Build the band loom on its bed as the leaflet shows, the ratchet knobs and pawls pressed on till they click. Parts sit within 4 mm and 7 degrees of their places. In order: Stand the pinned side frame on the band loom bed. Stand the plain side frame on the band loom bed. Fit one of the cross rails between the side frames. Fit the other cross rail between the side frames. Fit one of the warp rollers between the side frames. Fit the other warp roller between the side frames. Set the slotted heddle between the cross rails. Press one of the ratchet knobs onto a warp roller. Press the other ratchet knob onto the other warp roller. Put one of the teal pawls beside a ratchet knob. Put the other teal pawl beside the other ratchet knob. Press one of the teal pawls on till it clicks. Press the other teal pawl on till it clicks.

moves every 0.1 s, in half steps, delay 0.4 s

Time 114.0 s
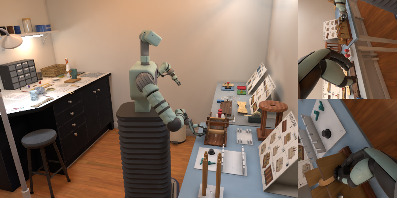C519 R583689611594500465484590459017t513523604i520551605m505554604e529655570 L560651774552585512474503596023t513478605i520443606m506443605e474647771

Rt502524491i498488496m500488495
Rt502526490i498487495m499487494
R498498498
R500498498t502520493i498490496m499490495
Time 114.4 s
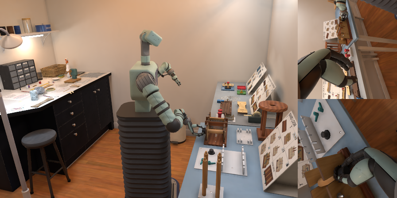C519 R582690612594500465484590459017t514524604i520552605m506554605e527656571 L560651774552585512474503596023t513478605i520443606m506443605e474647771

R502498498t500507498i499497499m500497499
Rt500499500i500501500m501501500
Rt500499500i500501500m501502500
Rt500499500i500502500m500502500
Rt500498500i500502500m500502500
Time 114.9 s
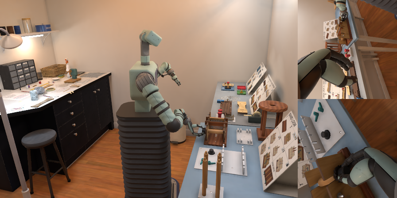C519 R582689612594500465484590459017t514524604i520552605m505554605e527656571 L560651774552585512474503596023t513478605i520443606m506443605e474647771

Rt500495500i500507500m500505500
Rt499492500i500509500m500507500
Rt499494500
Rt499498500
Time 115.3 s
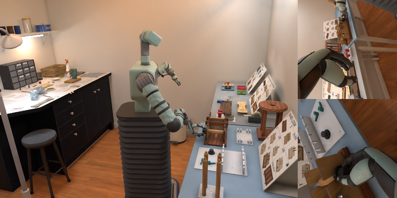C519 R582690612594501465484590459023t514521604i520555605m505557605e528656571 L560651774552585512474503596023t513478605i520443606m506443605e474647771

R482498503
R459498510t500500501i500501500m500501500e473518505
R455496497507504507500t500497500i500503500m500503500e466516494
R463498475517510515500e465508476
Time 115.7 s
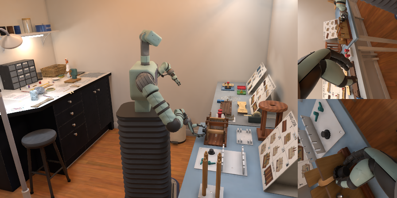C519 R582690612594501465484590459036t513514604i520563605m505563605e528656571 L560651774552585512474503596023t513478605i520443606m506443605e474647771

R476498460522514520500t500498500e471498467
R487498456523516522500
R496498458523516522500
R501498461525514522500
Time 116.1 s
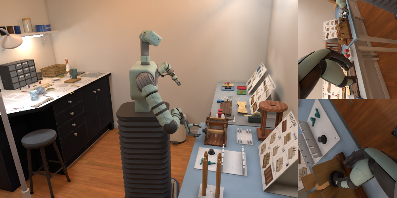C519 R574690610592508462478591466040t513513604i520566605m506566605e521659569 L560651775552585512474503596023t513478605i520443606m506443605e474647771

R505496464525514522500
R508496466523516524500
R510496466523516524500
R510498466525514522500
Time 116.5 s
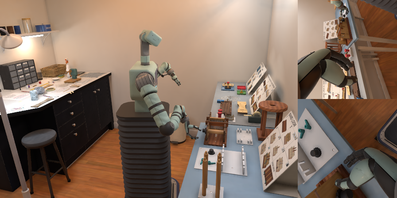C519 R572690602585528456461591483042t513512604i520566605m506566605e517657563 L560651774552585512474503596023t513478605i520443606m506443605e474647771

R512498467525514522500
R514496467525514522500
R514496467525514522500
R514496467523516524500
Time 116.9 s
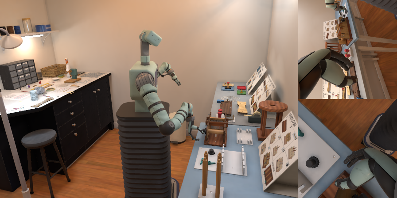C519 R573691595573551454444583505042t513512604i520566605m506566605e517653557 L560651774552585512474503596023t513478605i520443606m506443605e474647771

R514496467523516524500
R514498469525514522500
R514498467525514522500
R514498467523514522500
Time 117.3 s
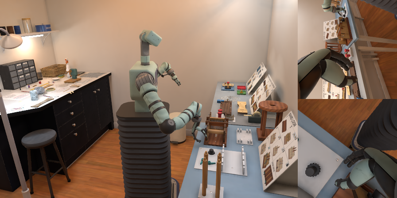C519 R576691588557571459433569526042t513512604i520566605m506566605e518648552 L560651774552585512474503596023t513478605i520443606m506443605e474647771

R516498466523514522500
R516496466525514522500
R514498469525514522500
R514498469523514522500
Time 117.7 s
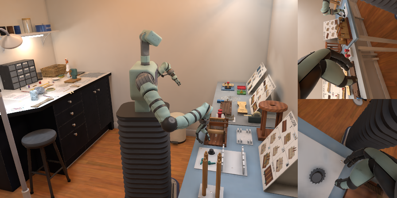C519 R579692580536588469426547547042t513512604i520566605m506566605e521643548 L560651774552585512474503596023t513478605i520443606m506443605e474647771

R514498467523514522500
R514500469522514520500
R511498473518512517500
R508498478513510514500
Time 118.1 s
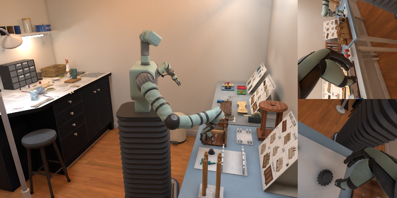C519 R582692574517597483425524562042t513512604i520566605m506566605e526639548 L560651774552585512474503596023t513478605i520443606m506443605e474647771

R505498485510506508500
R502498491505504505500
R499498496503502504500
hold
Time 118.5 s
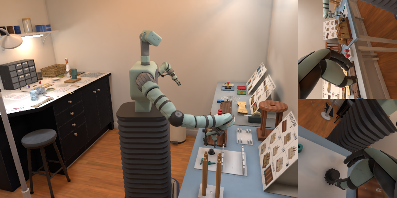C519 R585693569503600496429505571042t513512604i520566605m506566605e531636550 L560651774552585512474503596023t513478605i520443606m506443605e474647771

hold
hold
hold
R498496500
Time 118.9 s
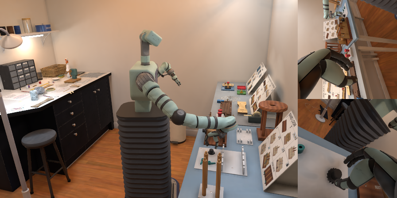C519 R585693567499600500431499573042t513512604i520566605m506566605e534635552 L560651774552585512474503596023t513478605i520443606m506443605e474647771

R496494501
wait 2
R498518500500500498500
R498536500t500503500i500498500m500498500
R498538500500502498500t500506500i500495500m500495500
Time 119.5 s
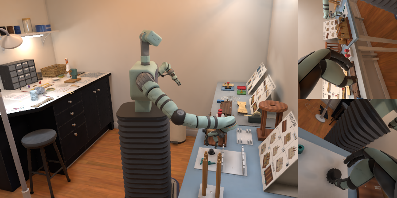C519 R585692567499600500431499572042t513512604i520566605m506566605e534635551 L560651774552585512474503596023t513478605i520443606m506443605e474647771

R498530500
R498516500t500505500i500495500m500496500
Rt500504500i500496500m500496500
Rt500504500i500496500m500496500
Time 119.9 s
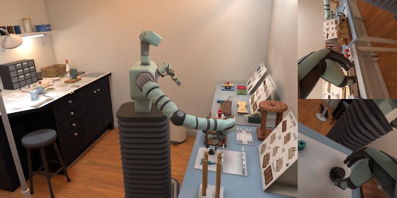C519 R585699568500600500432500573038t513514605i520565605m505565605e534638554 L560651774552585512474503596023t513478605i520443606m506443605e474647771

Rt500504500i500496500m500496500
Rt500504500i500496500m500501500
Rt500500499i500496500m500501500
Rt500499500i500496500
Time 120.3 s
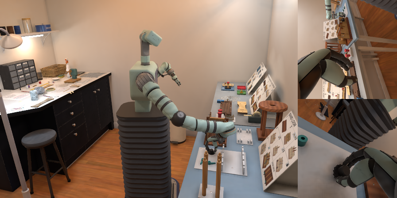C519 R585701568500600500432500573029t513519605i520560605m505560605e534639555 L560651774552585512474503596023t513478605i520443606m506443605e474647771

Rt501511498i499496499m500494499
Rt502523493i499491497m499489496
Rt503532488i498487495m499486495
R498494500t503527490i499488496m499488495
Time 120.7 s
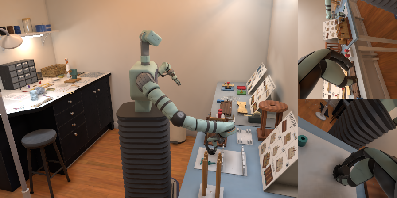C519 R585701568500600500432500573026t513520604i520556605m506560605e534639555 L560651774552585512474503596023t513478605i520443606m506443605e474647771

R498478500t502522493i499490497m500490497
R493464507499500496500
R476468535495498487500
R460478565490498478500t503520493e430530473
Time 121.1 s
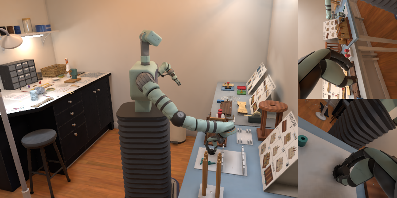C519 R585701568500600500432500573023t512522605i520557606m505557604e534639555 L560651774552585512474503596023t513478605i520443606m506443605e474647771

R447486584488500470500t503523491i498488496m500492496
R443492595488498468500t504526490i498487496m500490496
R445494596487498466500t504527489i497486496
R451494595489498465500
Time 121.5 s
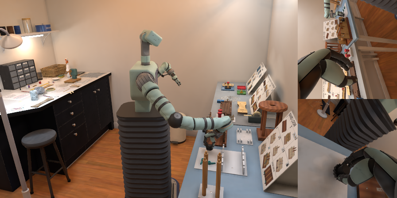C519 R581695575510599495431510572020t512524604i521556605m505555604e525641549 L560651774552585512474503596023t513478605i520443606m506443605e474647771

R464494590489498465500e463546532
R476496586487498466500e476546543
R487496582487498466500t503524490i499488496m500492497e487542549
R499496578487498466500t502520493i499490497m500494498e494540554
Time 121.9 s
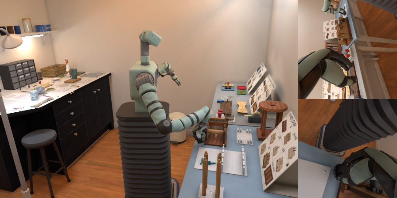C519 R570694596536592486437535569019t512524604i520556605m505555604e511650550 L560651774552585512474503596023t513478605i520443606m506443605e474647771

R508496574487498466500t503523491i499488496m500492497e501536557
R514496571487498466500t503526489i498487495m499491496e507532558
R521496567487498466500t503527488i498486495m499490495e511526557
R527496564487498466500t504530487i498483495m499487495
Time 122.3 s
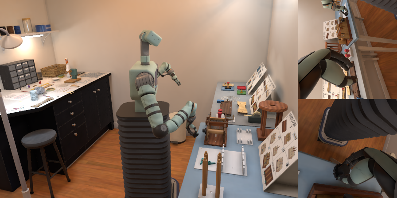C519 R568693612556580479446555564019t512524604i520556605m505555604e508657557 L560651774552585512474503596023t513478605i520443606m506443605e474647771

R529496566487498464500
R529498566485498464500
R531498563485498464500
R531498563487498464500
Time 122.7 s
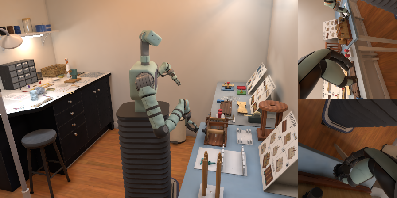C519 R572692628575560472462573557019t512524604i520556605m505555604e509664570 L560651774552585512474503596023t513478605i520443606m506443605e474648771

R531496563487496466500
R531498563485496466500
R532500559487498466500
R534500550488498470500
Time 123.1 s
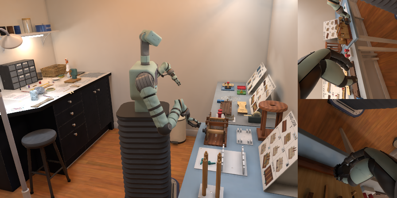C519 R580691644589531467487587547018t512524604i522554605m504554604e516666585 L560651774552585512474503596023t513478605i520443606m506443605e474647771

R538500527492498481500
R538500505496498491500
R524498495
R507498495
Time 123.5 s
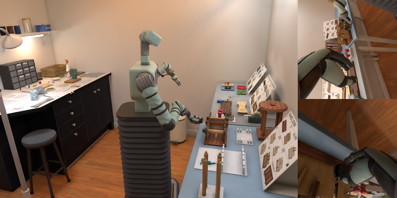C519 R587690658594504467509592537018t512523605i522554605m504554604e524665597 L560651774552585512474503596023t513478605i520443606m506443605e474647771

hold
hold
R501496496501500504500
R507494493503500506500
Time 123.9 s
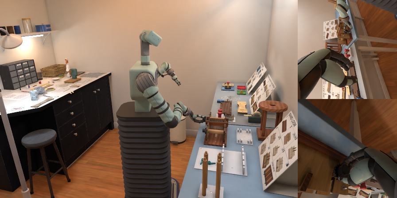C519 R593690659595499468513592536018t512523605i522554605m504554604e527663599 L560651774552585512474503596023t513478605i520443606m506443605e474647771

R511494492503500504500
R511498492
R513498493
R515496493
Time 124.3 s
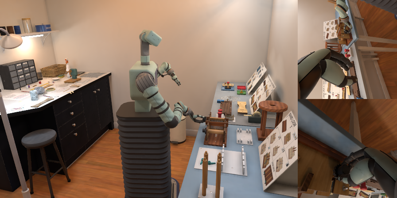C519 R593689659595501468511592536018t512523605i522554605m504554604e527663598 L560651774552585512474503596023t513478605i520443606m506443605e474647771

R519498490
R519498492
R519498492
R520498490
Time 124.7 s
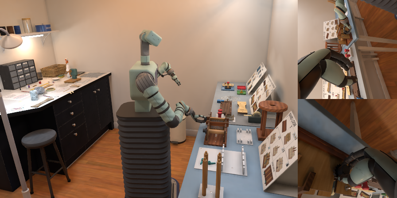C519 R596689658595502468510592537018t512523605i522554605m504554604e529662597 L560651774552585512474503596023t513478605i520443606m506443605e474647771

R528498486
R533500483
R533502483
hold
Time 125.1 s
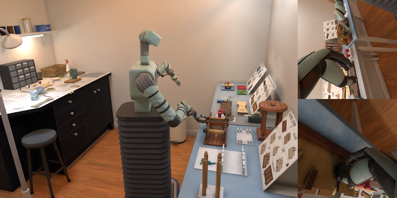C519 R598689657595502468510592537018t512523605i522554605m504553604e530661597 L559651775552584512474503596023t513478605i520443606m506443605e474647771

R524500487
R514500489
R505500493
R497498496
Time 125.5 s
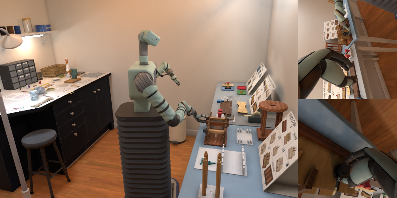C519 R599689657595503468510592538018t512522605i522553605m504553604e531660597 L558651775553584512474503596023t513478605i520443606m506443605e474647771

R490498500
R484498503e498502502
hold
hold
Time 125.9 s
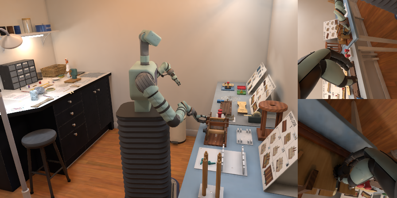C519 R599689657595503468510592537018t512523605i522554605m504553604e530661597 L560651774552585512474503596023t513478605i520443606m506443605e474647771

hold
hold
R498498498
R502498498t504530487i496486495m500490495
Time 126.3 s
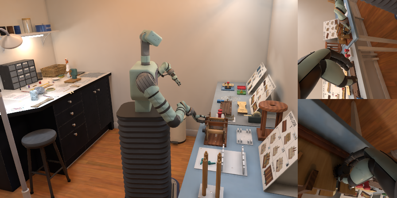C519 R597689657595502468510592537018t512523605i522554605m504553604e530661597 L560651774552585512474503596023t513478605i520443606m506443605e474647771

Rt503522492i497492497m501494497
R502498498t502505498i498501499m501503500
Rt501493500i500508500m501510501
Rt501491500i500509500m501510501
Rt501490500i499509500m501509501
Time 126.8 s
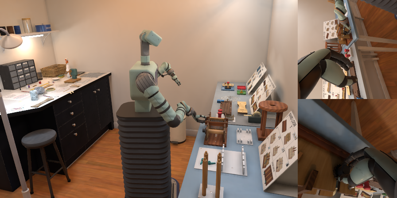C519 R598689657595502468510592537018t512523605i521554605m504553604e530661597 L560651774552585512474503596023t513478605i520443606m506443605e474647771

Rt500495500i499504500m500503500
Rt500499500i499500500
R492496500i500499500
R471496508
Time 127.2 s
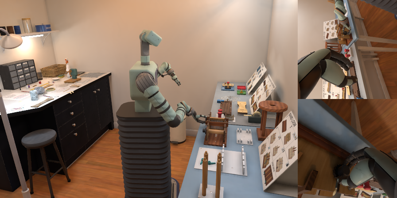C519 R598689657595502468510592537032t513517604i521562605m505562605e531661597 L560651774552585512474503596023t513478605i520443606m506443605e474647771

R452496507498498502500t500503500i500497500m500497500
R446496482496492511500t500505500i500498500m500498500
R449496455494486520500t500501500i500500501m501500500
R455496437491484526500t500503500i500499500m500499500
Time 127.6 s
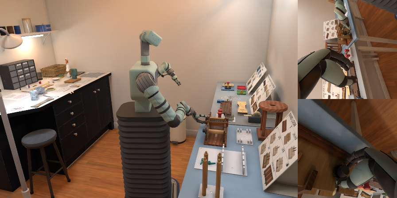C519 R596689657595502468510592537037t513515604i520564605m505564605e530661597 L560651774552585512474503596023t513478605i520443606m506443605e474647771

R462498430489482529500t501513497i500493499m500493498
R464498428489482529500t500501500i500499500m499500500
R464498428489482529500i501500500m500500501e486480425
R468498427491482528500i500502500m500502501
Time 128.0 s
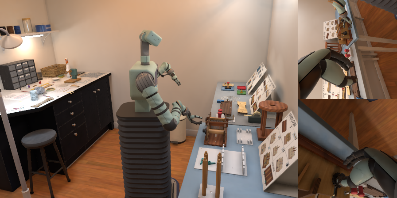C519 R584689650596514477494594533033t513518604i520563606m506563605e523664587 L560651774552585512474503596023t513478605i520443606m506443605e474647771

R471496424489482529500
R475496423490482531500t500498500
R481498422490482531500
R486498419489482529500
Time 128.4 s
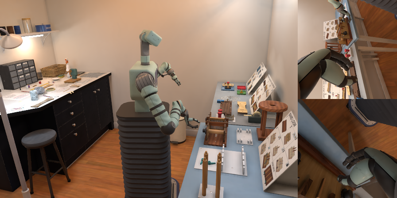C519 R577690637594531488472593524028t513520604i520560605m505561605e520662574 L560651774552585512474503596023t513478605i520443606m506443605e474647771

R490498418489482529500
R496498417490482531500
R500498416490482531500
R504498416491482528500e498446456
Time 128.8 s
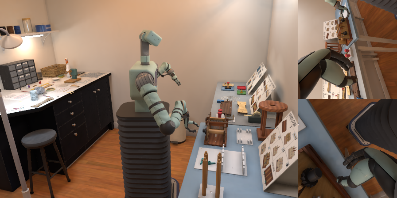C519 R571690621586551497450586511030t513518604i520560605m505561605e518654558 L560651774552585512474503596023t513478605i520443606m506443605e474647771

R506496415491480528500e497450464
R508496415489482529500e503452471
R508496417489482529500
R508498417490482531500
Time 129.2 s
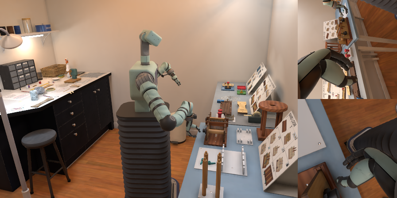C519 R570691601571571505430571495030t513518604i520560605m505561605e518638543 L560651774552585512474503596023t513478605i520443606m506443605e474647771

R508500417490482531500
R508500417491480528500
R508498417489480527500
R507498419489482529500
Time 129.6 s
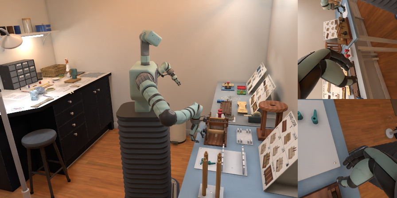C519 R572691583552585508417552479030t513518604i520560605m505561605e519627537 L560651774552585512474503596023t513478605i520443606m506443605e474647771

R507498419489482529500
R506500417489480529500
R507500421489482527500
R507500429488484525500
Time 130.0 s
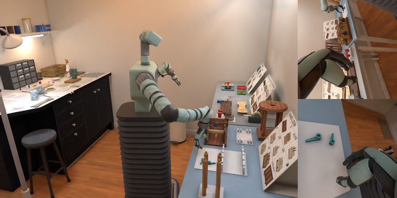C519 R573692564531595508412531463030t513518604i520560605m505561605e522622536 L560651774552585512474503596023t513478605i520443606m506443605e474647771

R505500442492486520500
R505498460494490513500
R501498475496492509500
R499498482495496505500
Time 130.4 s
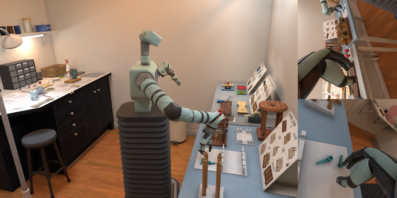C519 R574693549512599504414512451030t513518604i520560605m505561605e525620537 L560651774552585512474503596023t513478605i520443606m506443605e474647771

R500498488496498503500
R499498494
hold
hold
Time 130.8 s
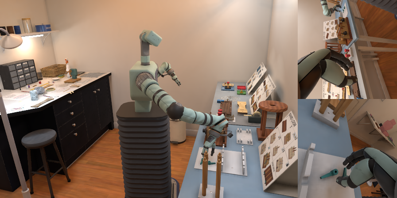C519 R575693541501600501417501445030t513518604i520560605m505561605e528621539 L560651774552585512474503596023t513478605i520443606m506443605e474647771

R500516500
R498534500t500503500i500498500m500498500
R498536500t500505500i500496500m500495500
R498530500
R498516500498500500500t500504500i500496500m500495500
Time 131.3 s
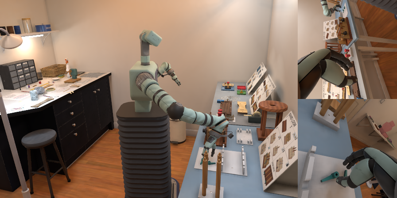C519 R575693539500600500417500444030t513518604i520560605m505561605e529621540 L560651774552585512474503596023t513478605i520443606m506443605e474647771

R498504500t500504500i500496500m500495500
Rm500495500
Rt500503500i500496500m500495500
Rt500504500i500496500m500495500
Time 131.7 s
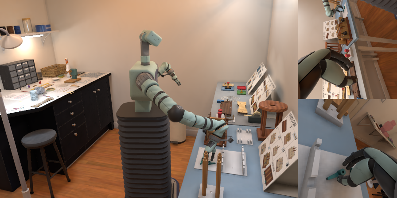C519 R575701539500600500417500444023t513522604i520557605m505557605e529626542 L560651774552585512474503596023t513478605i520443606m506443605e474647771

Rm500495500
Rt500504500i500496500m501500500
Rt500499500i500496500m500501499
R498494500i500496500
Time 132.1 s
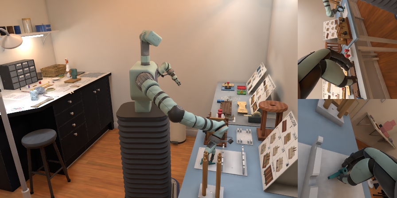C519 R575702539500600500417499444014t513525604i520553605m505551605e530627543 L560651774552585512474503596023t513478605i520443606m506443605e474647771

R498478500t500505499i500500499m500496499
R495462507502502498500t501511497i499499499m500494499
R486458535503512493500t501510497i499500499m500495499
R478464565504520487500i499498500
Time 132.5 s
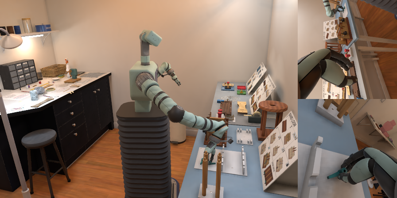C519 R575701539500600499417499444012t513526605i520549605m506551605e530627543 L560651774552585512474503596023t513478605i520443606m506443605e474647771

R472470585505526485500t500508498i499496499m499495498
R467472594505530483500t500509498
R466472598507532482500t500510497i499495498m500494497
R466474600507532482500m500494497e489498494
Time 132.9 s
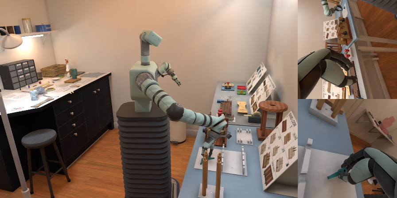C519 R573694547506600501413505451009t513528604i520550605m506549606e527621539 L560651774552585512474503596023t513478605i520443606m506443605e474647771

R468476600509530482500
R472478597509530482500
R479480592510530480500
R488484586512528477500
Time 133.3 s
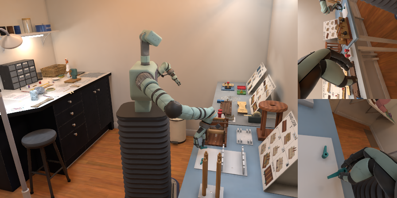C519 R566688568520598501406519472008t513528604i519549605m505549605e525618536 L560651774552585512474503596023t513478605i520443606m506443605e474647771

R495488580514526477500
R502490573516524477500
R509492568517524474500
R512496565517522472500
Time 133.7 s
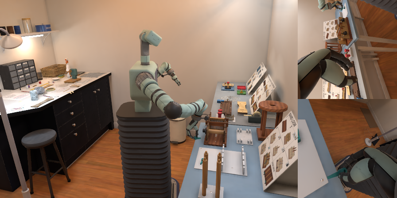C519 R562684586533594501406533492008t513528604i519549605m505548605e525619537 L560651774552585512474503596023t513478605i520443606m506443605e474647771

R516498560517520472500
R517498558515520475500
R519498557517520472500e492550524
R521500555517518472500e487556527
